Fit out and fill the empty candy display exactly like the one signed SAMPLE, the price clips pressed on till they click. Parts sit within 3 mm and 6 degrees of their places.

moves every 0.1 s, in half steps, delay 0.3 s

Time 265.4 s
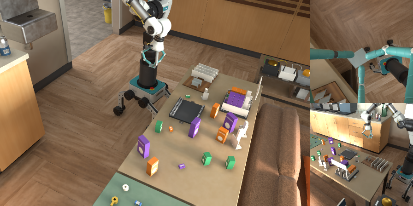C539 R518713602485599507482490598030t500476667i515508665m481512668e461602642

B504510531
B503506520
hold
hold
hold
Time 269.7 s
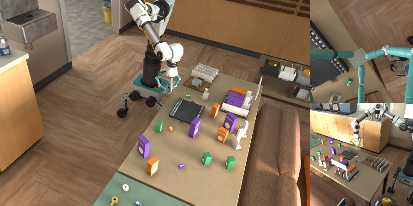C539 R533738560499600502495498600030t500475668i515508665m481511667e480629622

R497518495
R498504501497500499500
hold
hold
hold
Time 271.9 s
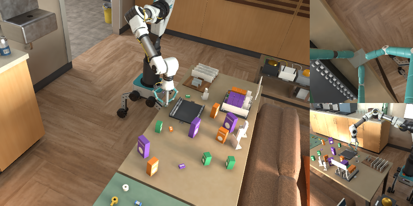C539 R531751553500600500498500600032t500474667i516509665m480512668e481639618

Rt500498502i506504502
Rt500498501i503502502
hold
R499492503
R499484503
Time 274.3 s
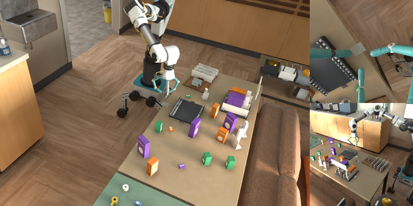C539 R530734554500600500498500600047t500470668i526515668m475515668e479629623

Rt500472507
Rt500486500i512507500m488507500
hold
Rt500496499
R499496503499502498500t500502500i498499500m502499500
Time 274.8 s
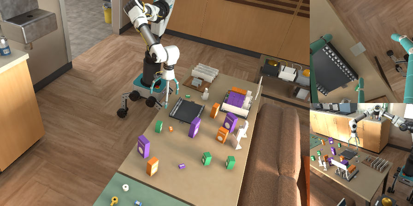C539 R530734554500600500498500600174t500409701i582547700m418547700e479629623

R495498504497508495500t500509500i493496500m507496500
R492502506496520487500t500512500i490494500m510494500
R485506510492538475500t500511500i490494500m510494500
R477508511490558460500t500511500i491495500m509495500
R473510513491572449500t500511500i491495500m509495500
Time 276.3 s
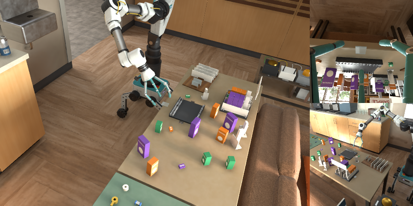C539 R524738556560576474572464559094t500448700i547527700m453527700e439642646

R485530510545546414500t500513500i489494500m510494500
R486532509547538413500t500513500i489494500m511494500e480658545
R488532508546532416500t500513500i489494500m511494500e496646533
R494528505538522431500t500511500i489494500m511494500e505616520
R498520505528514449500i489494500m510494500e512582506
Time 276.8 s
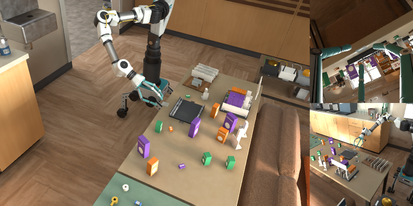C539 R522742557582544464553417519055t500469700i531518700m469518700e427671659

R499512503518508469500t500506498i494496498m506496498e512550497
Rt500518493i479487491m522487491
Rt500499500i499499500m501499500
Rt500494503
hold
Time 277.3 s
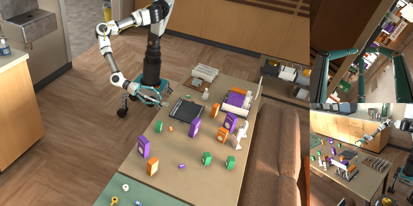C539 R521745557590518459517402494021t500485699i515509699m485509698e428687662

Rm497502501
hold
R509496500t500500499
R516498497
R527498491
R531498490
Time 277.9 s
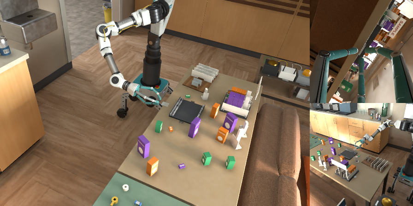C539 R521745557590518459516402493022t500482700i515508699m485509699e428687662

R532496489
R529496491t500501500i498499500m501499500
Rt500504500i496498500m504498500
R510498497i496498500
Rt500504500i496498500m504498500
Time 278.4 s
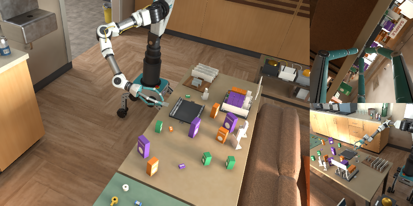C539 R526745555590518459516402493022t500483699i515508699m485509699e430688659

Rt500504500i496498500m504498500
Rt500504500i496498500m504498500
Rt500504500i496498500m504498500
Rt500504500i496497500m504497500
Rt500499500i495497500m504497500
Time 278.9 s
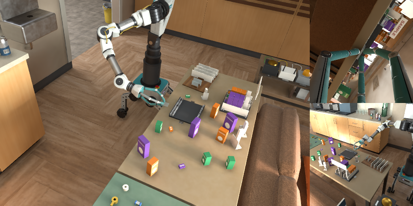C539 R528745554590518459516402493009t500489699i509505699m491506699e430689658

Ri495496500m505496500
Rt500503499i496497498m503497498
Rt500510497i491494495m509494495
Rt500515495i485490492m515491492
Rt500515494i483489491m517489491
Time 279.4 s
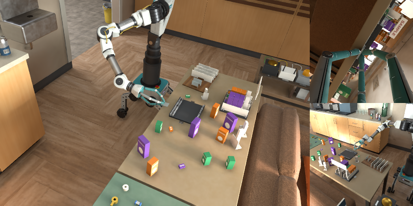C539 R528745554590518459516402493004t500489700i505504701m494504700e430689658

Rt500514495m516489492
R501492502503500505500
R503488501507500514500
R504476500512500530500
R508468498518500542500
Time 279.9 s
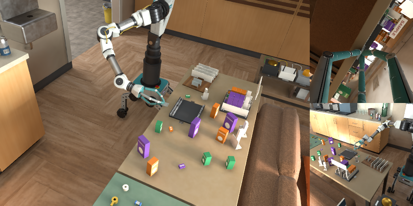C539 R528745554590518459516402493001t500492699i504504699m496504699e430688658

R512464497522500550500e516358450
R516464497523500551500e532352442
R518464496523500551500e546356440
R520466495523500551500e564360434
R522468494524500550500e577366434
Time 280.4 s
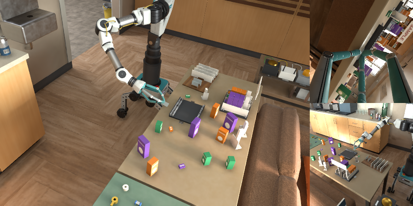C539 R528743554584537462534407485000t500492699i504504699m496504699e430672654

R522472494523500549500e591378432
R523474493523500549500e601390433
R528476493523500549500e608406434
R528478493524500550500e613428435
R530480492525500552500e613452435
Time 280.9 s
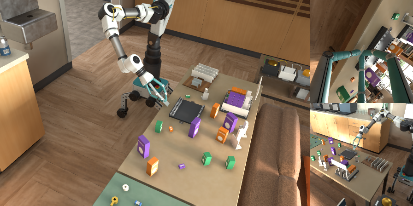C539 R531738552564571471565430471000t500492699i504504699m496504699e444640641

R529482491526500554500e610478434
R530482488524500555500e611498431
R527486487523502553500e616510431
R527488487523502551500e619520434
R524490491520502546500e614522443
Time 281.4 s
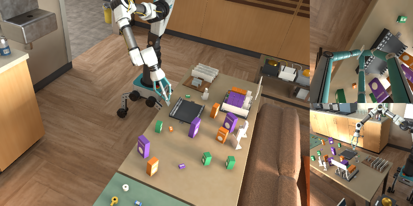C539 R535736551536592485584461463000t500492699i504504699m496504699e465628630

R522492494516502539500
R516494497511502528500
hold
R506496504503500507500
hold
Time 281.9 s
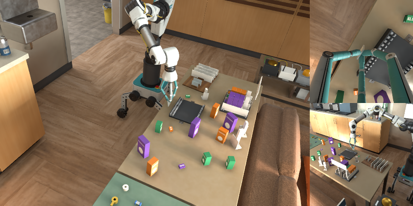C539 R537735549505600498591495459000t500492699i504504699m496504699e486629620

hold
hold
hold
R505482502
R516466497499500503500
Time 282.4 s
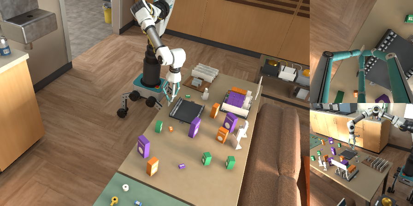C539 R538735549500600500591500459000t500492699i504504699m496504699e489629619

R546450485502500508500
R574448478502500513500
R576470479
R562498486502500508500
R535510494
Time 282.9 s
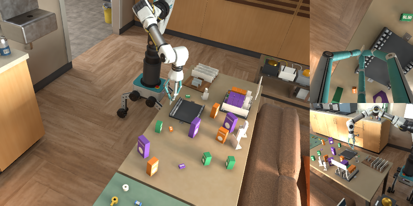C539 R543729547497600501591503458000t500492699i504504699m496504699e496627618

R515508499
hold
hold
hold
hold
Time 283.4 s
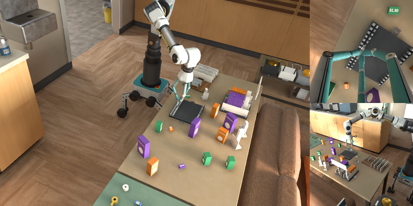C539 R551730545493600502591507458000t500492699i504504699m496504699e507629617

hold
hold
R495496504
hold
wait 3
R500500504
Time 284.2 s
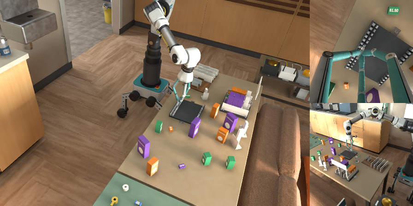C539 R551730545493600502591507458000t500492699i504504699m496504699e507629617

R500504504502500499500
R500508504
R498510505
R498510505
R498510505
R500512504
R500512504
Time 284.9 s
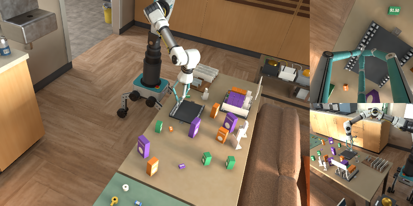C539 R551732545494600503591507459000t500492699i504504699m496504699e507630616

R500510504
R498508505
hold
hold
hold
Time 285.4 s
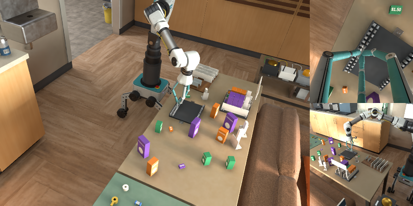C539 R551734545494600503591507458000t500492699i504504699m496504699e507631616

Rt500507498i492495497m508495497
Rt500501500i500500501m500500501
Rt500499500i501500500m499500500
Rt500498500i501500500m499500500
Rt500498499i502500499m498500499
Rt500498499i502501499m498501499
Rt500498500i503501500m498501500
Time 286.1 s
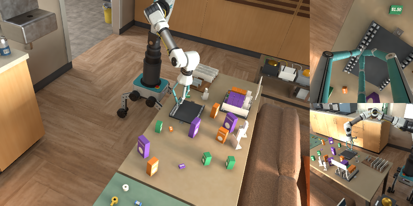C539 R551735545494600502591507458004t500490699i505505700m494505700e507632616

Ri503502500m497502500
R500486504t500500501i504501501
R503472510i503501500m497501500
R514452529500486500500
R532438562501462497500t500499500i501500500
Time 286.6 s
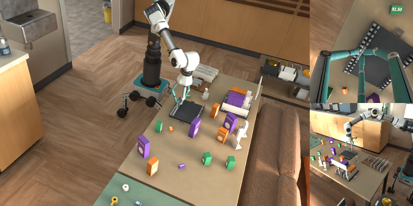C539 R551735545494600503591507458011t500487699i509506699m491506699e507632616

R553438596503434496500t500496500i503501500m497501500
R569450624504412494500
R578466642504396494500
R583478649504386494500
R585484652504382494500
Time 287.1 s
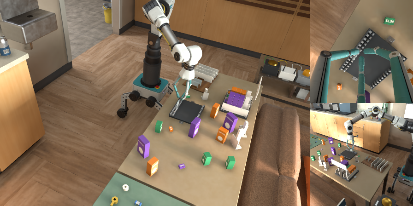C539 R555728552494600502596506472015t500486699i512507699m488507699e505625618

R585486652502380495500e492492506
R584492651501386493500
R581504645501396493500
R567520621502416495500
R546532587501442497500
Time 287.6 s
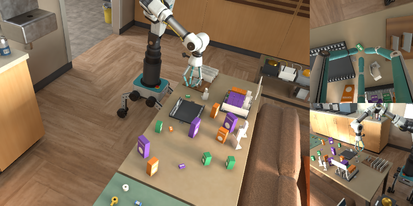C539 R572723582497600500586502551019t500484699i514508699m486508699e500617623

R527534551501466497500
hold
hold
hold
hold
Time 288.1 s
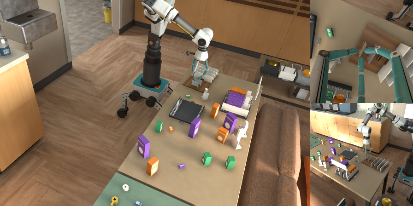C539 R583728601500600500554500584019t500484699i514508699m486508699e504618623

hold
R499498503
hold
R501498502
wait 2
R499498503
hold
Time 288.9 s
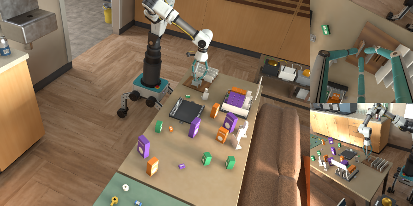C539 R584729601500600500552500585019t500484699i514508699m486508699e504618622

hold
R498510501
R497522499502502499500
R497530499
R498530501t500503500i498499500m501499500
R499520503t500505500i496498500m503498500
Ri496498500
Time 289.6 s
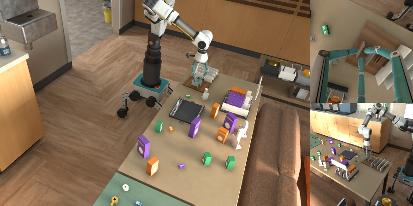C539 R584731601500600501553499585019t500484699i514508699m486508699e505619622

R499504503t500505500i496498500m503498500
Rt500505500i496498500m503498500
Rt500505500i496498500m503499500
Rt500499500i500499500m504498500
hold
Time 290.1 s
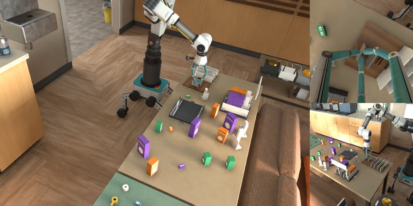C539 R584735601501600501553499585008t500490700i509505699m490506699e506621621

Rm504497500
R499494503m504497500
R498482501t500501500m504497500
R494466496500502500500t500503499i497498499m503498499
R482442477500516500500t500509497i490495496m508495496
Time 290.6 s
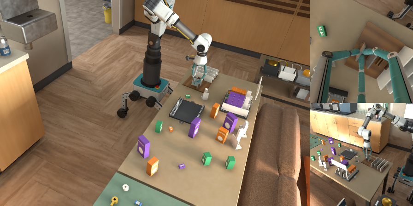C539 R584735601501600501553499585006t500489700i508505700m494504700e506621621

R467426454501536502500t500514494i484491493m514491492
R449432422501568502500t500514495i484491493m516490492
R435450398501594502500
R427472386499612503500m515489492
R425486381499620503500i485491493e488508497
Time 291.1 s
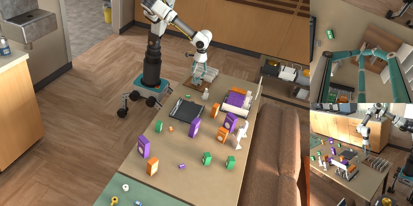C539 R580725595501600501565499576000t500491699i505504698m497504699e501618623

R423494382499624503500e497514493
R423498382499624503500e503520488
R424512383497618504500
R430524392496606502500
R446536420496578502500
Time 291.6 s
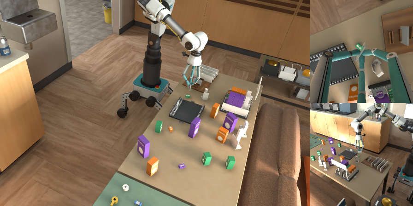C539 R566722572500600502600500508000t500491699i505503698m497503699e498618623

R465538450498550501500
R482526477
R492514493
hold
hold
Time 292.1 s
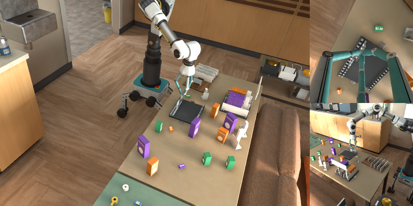C539 R556729556500600501591501458000t500491699i505503698m497503699e500623620

hold
hold
R499500507495500504500
R499502507495502507500
R499506507495502507500
R498508505495502504500
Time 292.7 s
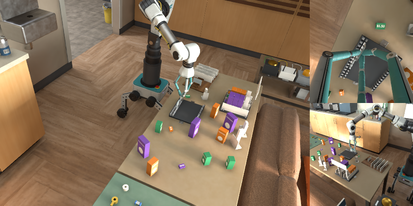C539 R556730556499600501590501457000t500491699i505503698m497503699e500623620

R498512505
R497514504
R499514503
R499514503
R499510503
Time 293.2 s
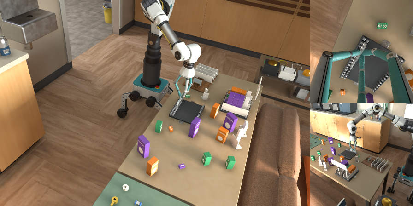C539 R556732556496600498590502456000t500491699i505503698m497503699e502622620

R499506503
R500502504
hold
hold
hold
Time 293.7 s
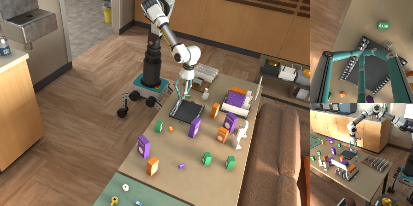C539 R556734556496600498590502456000t500491699i505503698m497503699e503623620

hold
Rt500506498i492495497m508495497
Rt500500501i500500501m500500501
Rt500499500i501500500m499500500
Rt500499499i501501499m499500499
Rt500498499i502501499m498501499
Rt500498500i502501500m498501500
Rt500498500m498501500
Rt500499500i502501500m496502500
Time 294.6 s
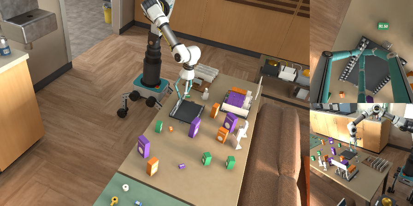C539 R556734556496600498590502456005t500489699i507505698m495504699e503623620

R498488505i503501500m496502500
R497472508t500500501i503501501m496501501
R493452528500486500500
R486436562502462499500
R479436599504436500500t500497500i503501500m497501500
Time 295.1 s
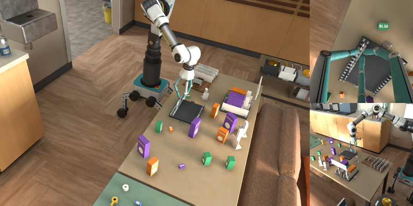C539 R556734556496600498590502456011t500487699i509506698m491507699e503623620

R471448629504418500500
R473466628504420500500i502501500
R476480607504436498500
R485490574502460499500
R490494540503478501500
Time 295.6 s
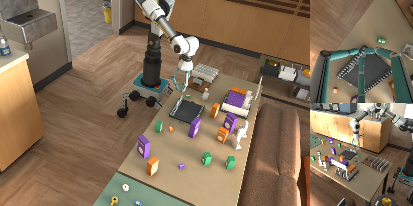C539 R553725568497600498598502481018t500484700i513507699m487508700e493616625

hold
R497498508
hold
hold
hold
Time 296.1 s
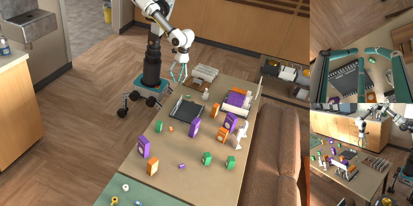C539 R550723582498600499599502510019t500484700i514508699m486508700e484613630

hold
B499499504
B495498516
B490495534
B485492550
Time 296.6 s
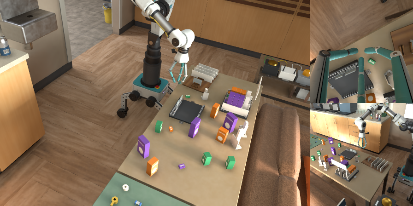C539 R550723582498600499599502511019t500484700i514508699m486508700e484613630

B482490562
B480489568
B480489569
B482489564
B485491555
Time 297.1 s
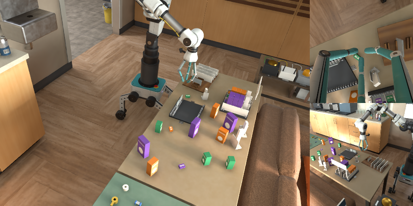C539 R570723589498600499597502526019t500484700i514508699m486508700e499613625

B488494541
B493497523
hold
hold
hold
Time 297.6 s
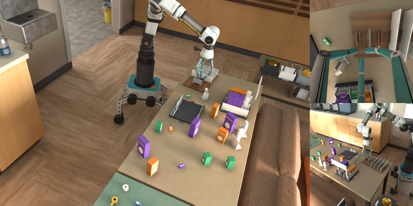C539 R592723600498600499590503543019t500484700i514508699m486508700e513613623

hold
hold
hold
hold
hold
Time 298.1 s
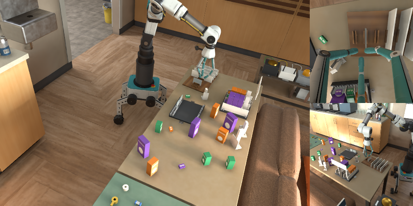C539 R593723601498600498590502545019t500484700i514508699m486508700e514613623

hold
hold
hold
R491494513500484500500
R484494524502466500500
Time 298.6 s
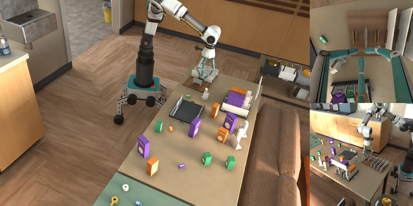C539 R593723601498600499590502544019t500484700i514508699m486508700e514613623

R475500538502434498500
R470510547504412498500
R474524541502416498500
R483532530502436498500
R491528515
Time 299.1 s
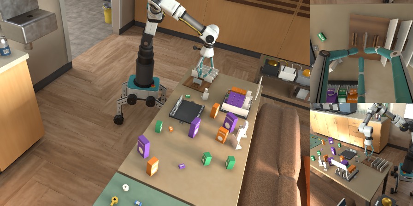C539 R590723606499600499575501567019t500484700i514508699m486508700e509614622

R497516508502482500500
hold
R498500502500498500500
R498498502
hold
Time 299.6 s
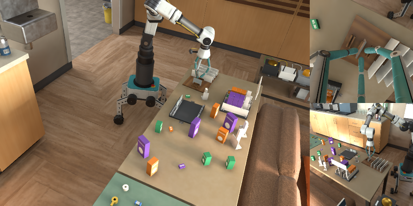C539 R588728609500600500553500585019t500484700i514508699m486508700e507618620

R498500502
R498510502
R500524502
R500532502
R498532502t500503500i498499500m503499500
R498522502t500505500i496498500m505497500
R498512502t500505500i496498500
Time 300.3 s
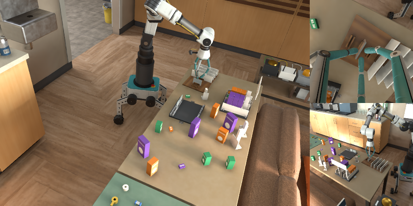C539 R589730609500600500553500585019t500484700i514508699m486508700e508619619

Rt500505500i496498500m505497500
Rt500505500i496498500m505497500
Rt500502500i496498500m505497500
R498498502t500500499i496497500m500500499
Rt500500499i495497500m499500499
